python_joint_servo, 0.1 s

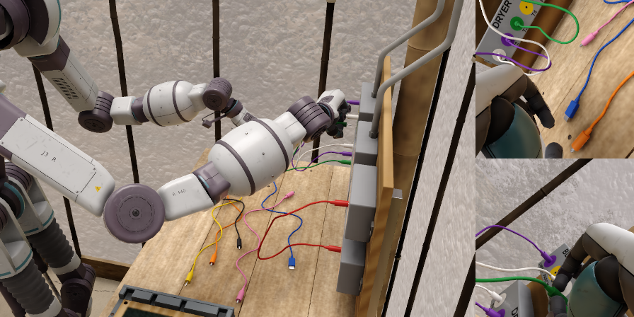R joints 57 13 -42 74 71 -36 -50, 873 125 265, 52 39 -76, 24 79 57, 0, tips 24 43 133, 27 70 135, 9 56 78. L joints 15 28 -7 106 22 -64 -18, 658 337 48, 21 28 -94, -89 46 -6, 11, tips 24 -36 133, 26 -80 135, 9 -54 93. Torso joints 568. Base. Camera 602 -1046 872, -1 85 -52, 100 2 0
right.servo_j([1.000, 0.228, -0.738, 1.283, 1.242, -0.635, -0.870])
right.gripper.move(0.000)
right.move_thumb(0.024, 0.043, 0.133)
right.move_index(0.027, 0.070, 0.135)
right.move_middle(0.009, 0.056, 0.078)
left.servo_j([0.261, 0.495, -0.126, 1.851, 0.392, -1.124, -0.320])
left.gripper.move(0.011)
left.move_thumb(0.024, -0.036, 0.133)
left.move_index(0.026, -0.080, 0.135)
left.move_middle(0.009, -0.054, 0.093)
torso.move(0.568)
base.move(0.000, 0.000, 0.000)

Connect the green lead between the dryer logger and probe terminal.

right.servo_j([1.020, 0.216, -0.736, 1.242, 1.278, -0.657, -0.891])
right.move_thumb(0.025, 0.048, 0.131)
right.move_index(0.028, 0.064, 0.132)
left.servo_j([0.261, 0.495, -0.126, 1.850, 0.392, -1.124, -0.320])
left.move_thumb(0.024, -0.035, 0.133)
left.move_middle(0.008, -0.054, 0.093)
